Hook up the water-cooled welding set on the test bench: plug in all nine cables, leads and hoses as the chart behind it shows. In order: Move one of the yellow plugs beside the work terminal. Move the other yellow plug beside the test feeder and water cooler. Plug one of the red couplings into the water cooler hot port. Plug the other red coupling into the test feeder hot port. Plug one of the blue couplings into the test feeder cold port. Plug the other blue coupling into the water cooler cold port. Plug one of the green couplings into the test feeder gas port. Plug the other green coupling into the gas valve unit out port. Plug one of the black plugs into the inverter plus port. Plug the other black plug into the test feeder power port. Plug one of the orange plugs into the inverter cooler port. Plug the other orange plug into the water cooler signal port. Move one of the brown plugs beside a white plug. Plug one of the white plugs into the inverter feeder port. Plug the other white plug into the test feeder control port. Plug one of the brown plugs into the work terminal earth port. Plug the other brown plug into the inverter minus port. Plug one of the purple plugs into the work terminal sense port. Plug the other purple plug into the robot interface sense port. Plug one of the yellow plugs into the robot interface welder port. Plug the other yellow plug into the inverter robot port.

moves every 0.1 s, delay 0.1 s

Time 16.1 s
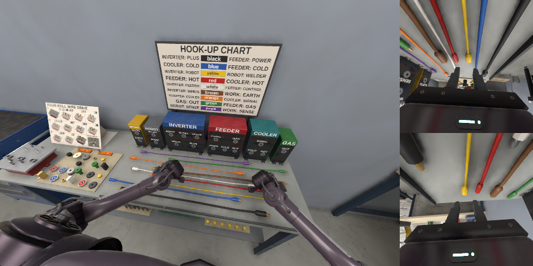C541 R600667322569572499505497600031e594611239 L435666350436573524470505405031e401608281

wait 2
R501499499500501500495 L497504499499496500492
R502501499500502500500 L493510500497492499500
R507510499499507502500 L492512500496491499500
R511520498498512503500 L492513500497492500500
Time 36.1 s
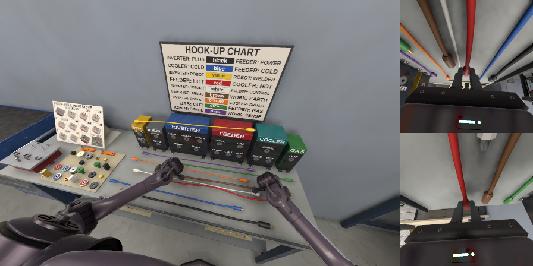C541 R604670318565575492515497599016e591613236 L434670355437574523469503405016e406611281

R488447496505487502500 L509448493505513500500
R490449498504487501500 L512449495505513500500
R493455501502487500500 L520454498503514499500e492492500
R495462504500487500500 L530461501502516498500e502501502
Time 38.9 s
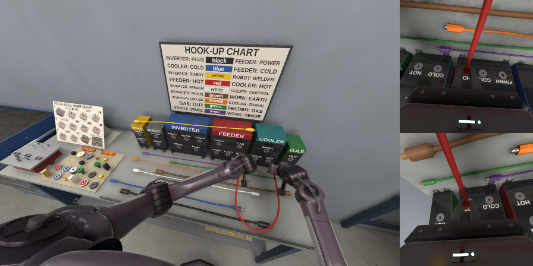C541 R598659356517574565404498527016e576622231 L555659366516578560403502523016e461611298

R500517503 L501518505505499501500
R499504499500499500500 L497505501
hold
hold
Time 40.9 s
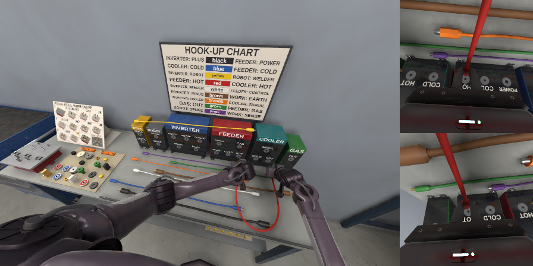C541 R599665362515574566403499522016e577620238 L556665371515574565403500522016e466608300

R501498513 L501499513
R500498510 L501498509
R500498508 L501497507
R501498507 L500498507
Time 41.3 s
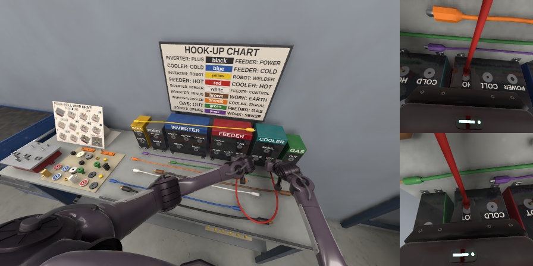C541 R600665367515574565402500522016e577618242 L557665376515574565403500522016e469605300

R501499508 L500499508
R501499510 L501498510
R502499512 L501498513
R502499513 L502498513
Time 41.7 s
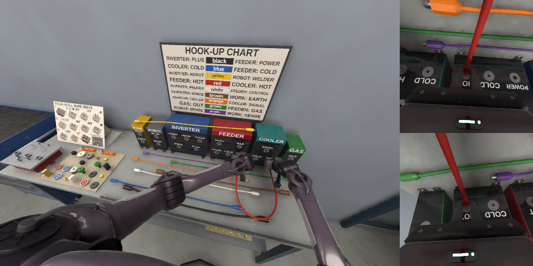C541 R601665371515575565402500522016e578616248 L558665381514575564403499522016e474603302

R502499515 L502498514
L502499514
hold
hold
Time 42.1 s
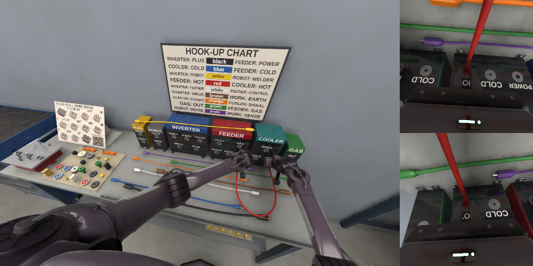C540 R602665374514575564402500522016e578615252 L559665384514576564403499522016e477601304

hold
R501499508 L501498507
R501499506 L500498505
R500499504 L499498503
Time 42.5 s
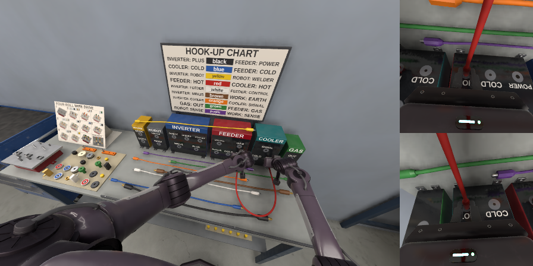C540 R602665374514575564402500522016e578615252 L559665383514576564403499522016e476602304

R499499503 L499498502e496499503
R499499503 L499498501
hold
hold
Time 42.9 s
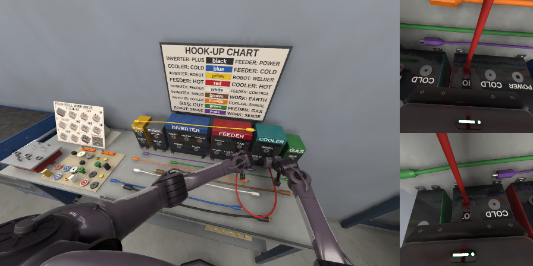C541 R601665372515575565402500522016e577616248 L558665382515575564403500523016e474602303

R499499502 L499498501
R499499501501500500513 L499498500501499499513
hold
L498498500
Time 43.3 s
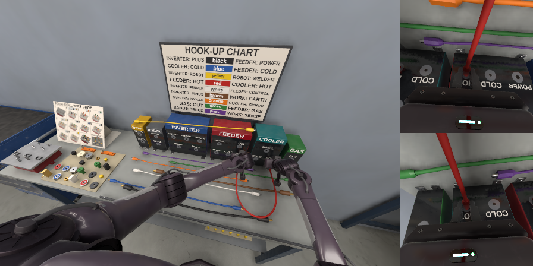C541 R601665372514575565402500522016e577616247 L558665381515575565402500522016e473602302

hold
hold
hold
R499496496 L498497496
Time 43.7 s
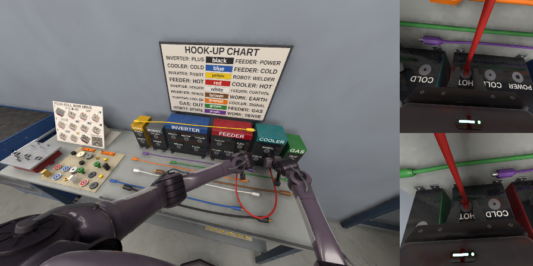C541 R601665372514574565402499522029e577616247 L558665381515575565402500522029e473603301

R498488489 L497489490
R496479482 L495479483500500501500
R495470475 L493469476
R494464470 L491464470500499500500
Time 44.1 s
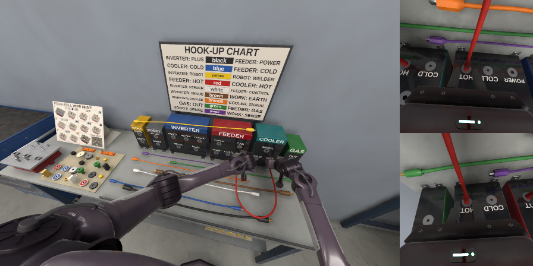C541 R600659366514574565403499522029e577618242 L557659375514575565402499522029e468605301

R495464467498502501500 L482466470500495499500
R497467465495505502500 L472472472499491499500
R498475464494507503500 L462480477498488499500
R498484466493509504500 L455487482497485499500
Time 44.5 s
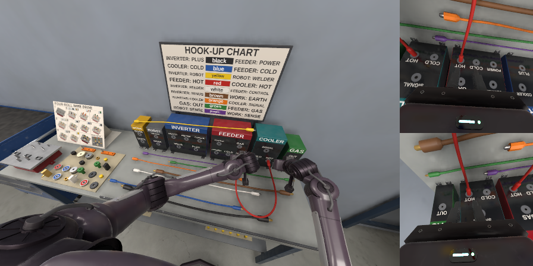C541 R599644352516577562404499527029e574623234 L548645363510575565401501513029e457609302

R498492475495512502500 L450494488498483500500
R498498484498513500500 L447498494500483500500
R499502487499513500500 L446502497500483501500
R498502488499513500500 L446504498500483501500
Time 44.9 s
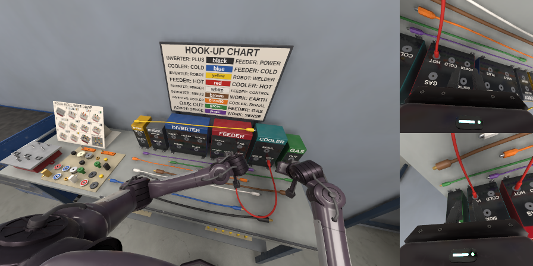C541 R599641342524581554410498544029e570625230 L526642359494576565401502489029e444610302

R497502488499513499500 L447504498500484500500
R497503487500512499500 L446504498500484500500
R496503487500512499500 L446504498500484501500
R496504487500512499500 L446504498500484501500
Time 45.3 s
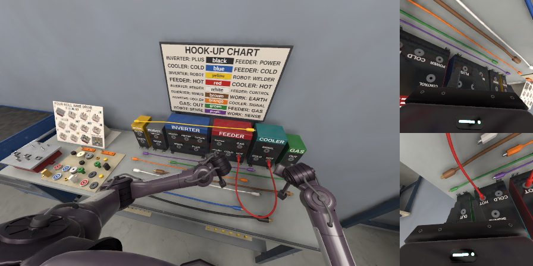C541 R598643336535581547421499561029e579623224 L503644359479576561406502465029e429609302

R497504487500512499500 L447504498500484500500
R497504486499512500500 L448503498500484500500e474498489
R496504486499513500500 L448503497500484501500e476497488
R496505487500512499500 L449503497501485501500e477496488
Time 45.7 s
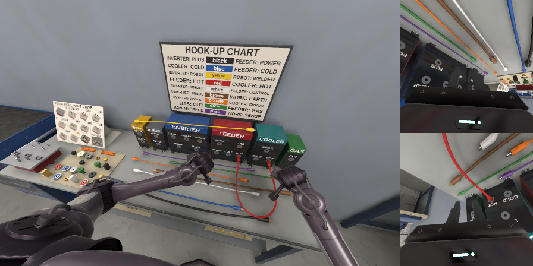C541 R596645331544581539434500575029e587619222 L479646358465576554418502443029e416607298

R497504489500510499500 L455503497501486501500e481496490
R497503490499508500500 L465502497500489500500e486497492
R499501494500505500500 L481501498500494500500
L494500499
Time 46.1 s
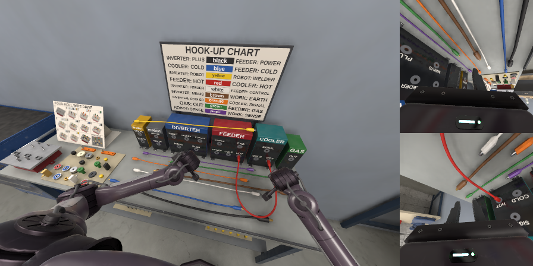C541 R595647327550581531445501584029e592616223 L462648358455576547430502429029e407605293

hold
hold
hold
hold
R499499498 L500499498
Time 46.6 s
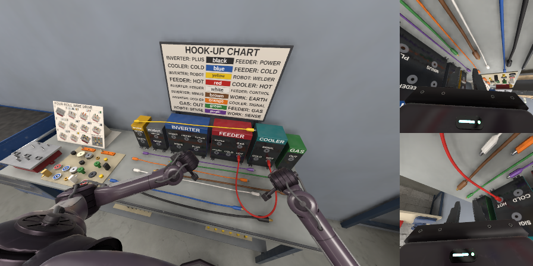C541 R595647326550581531446501584029e592616223 L461648358454576547430502429029e406604293

hold
hold
hold
B499503500
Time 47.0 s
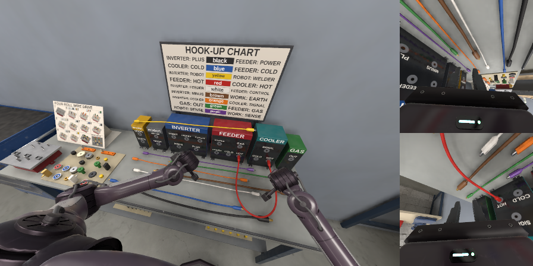C541 R595647326550581531446501584029e592616223 L461648358454576547430502429029e406604293

B496510502
B493521504
B489532507
B485541509
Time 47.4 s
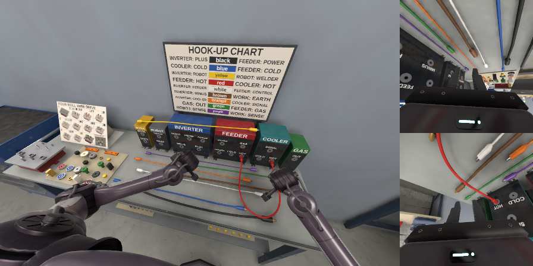C541 R594647326550581531446501584029e590616223 L460647358454575547430501429029e403604293

B482548510
B481554511
L501499499 B479557511
B479557511
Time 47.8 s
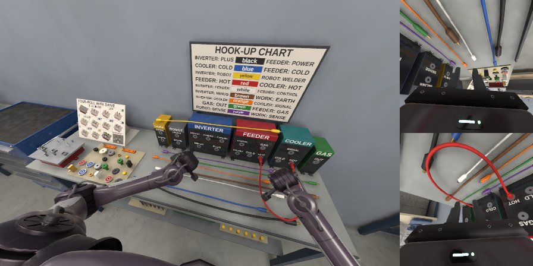C541 R595647326550581531446501584029e593616222 L461648358454576547430502429029e406604293

B480556512
B481552511
B483547510
L502499498 B485540508
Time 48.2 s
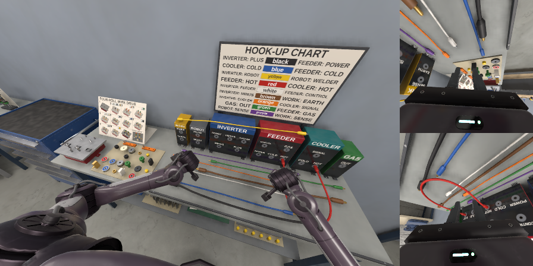C541 R596646326551580531446501584029e594616222 L462648358455576547430502429029e407604293

B489531506
B493520504
B497509502
hold
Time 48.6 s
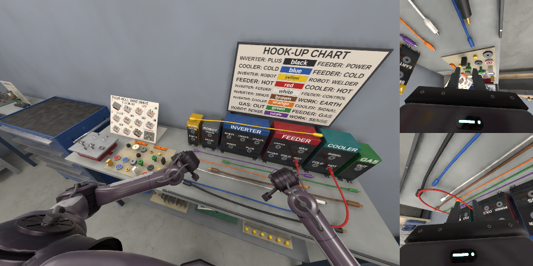C541 R596646326551580531446501584029e594616222 L463648358455576547430502429029e409604294

hold
hold
hold
hold
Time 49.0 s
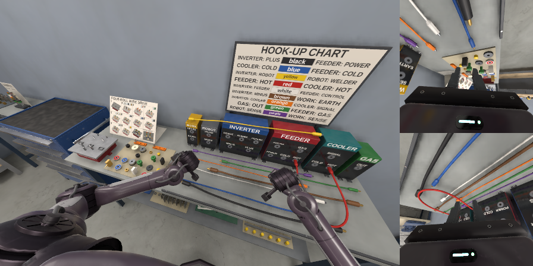C541 R595647326550581531446501584029e591616223 L461647358454576547430502429029e405604293

hold
hold
hold
hold
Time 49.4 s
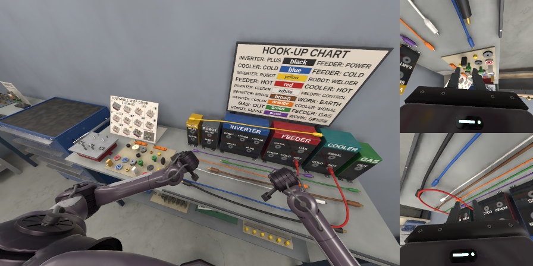C541 R595647326550581531446501584029e593616223 L462648358454576547430502429029e406604293

R513502506502502497500 L497506501501495500500
R526504512504504495500 L493514504501489499500
R534505514504505495500 L493523505501485499500
R535504513504506496500 L495530504501483499500
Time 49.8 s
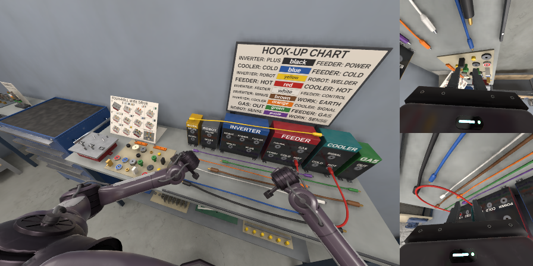C541 R603648330556577532449501586029e596613225 L460652359450576542439503421029e408605294

R528502507502506498500 L498533501500485500500
R517500500500505500500 L501531498500488500500
R507499498500503501500 L501518497500494500500
L500505497
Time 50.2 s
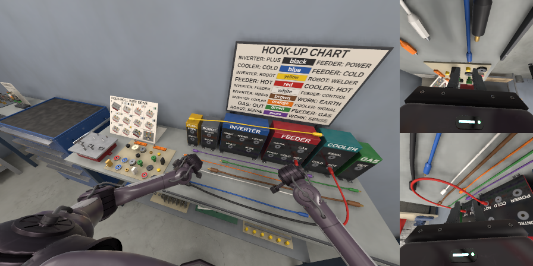C541 R613649332560575529457500590029e598611227 L459666360442576530457503410029e416610294

hold
hold
hold
hold
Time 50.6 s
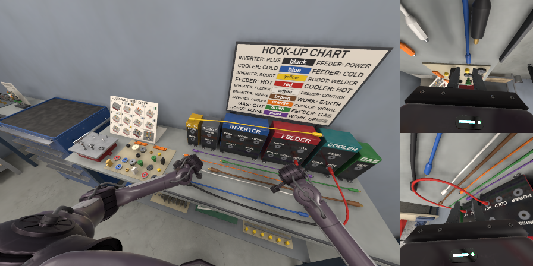C541 R614649333560575528457500590029e598611227 L459667360442576530456503410029e418610294

L500499500
R500499500
hold
hold
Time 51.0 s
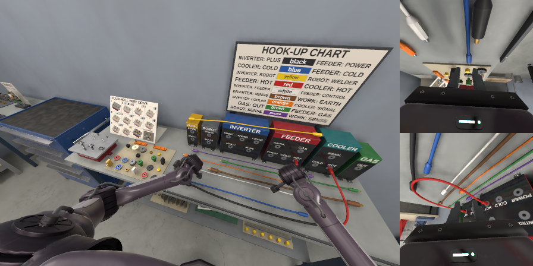C541 R614649333560575528457500590029e598611228 L459667360442576530456503410029e418610294

hold
L491510501499492502495
L484521502498486503500
L487523502499491502500
L492520501
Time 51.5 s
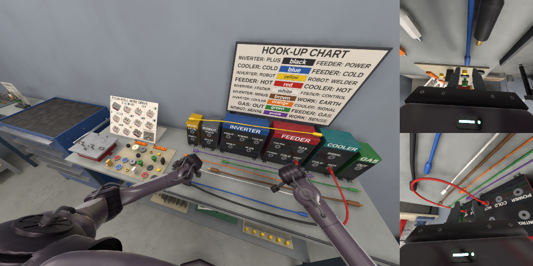C541 R614649333560575528457500590029e598611228 L456671361437575522467500406029e422612295

L496515500
L498510499
hold
L500501499
